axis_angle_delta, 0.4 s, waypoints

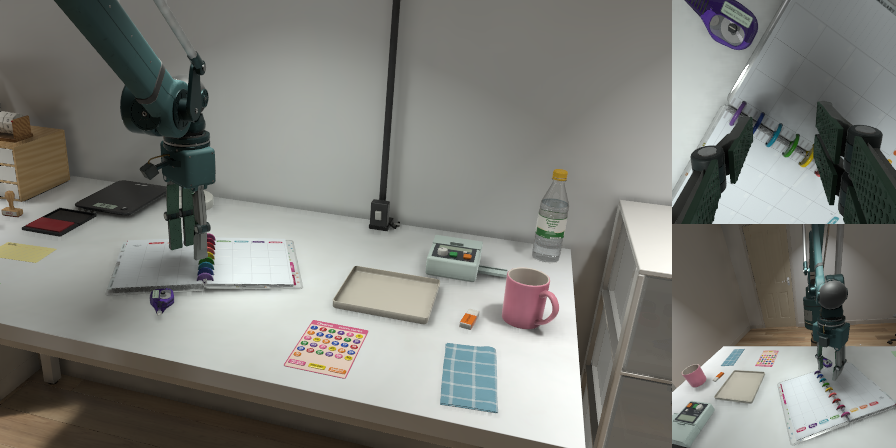R 671 712 81, 0 0 -100, -21 98 0, 61. Camera 320 -523 653, 45 81 -38, 88 -47 4

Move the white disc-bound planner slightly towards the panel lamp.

position: 3.8 3.4 -0.6; rotation: 0.00 -0.01 -1.00 27.3; gripper: 6.4
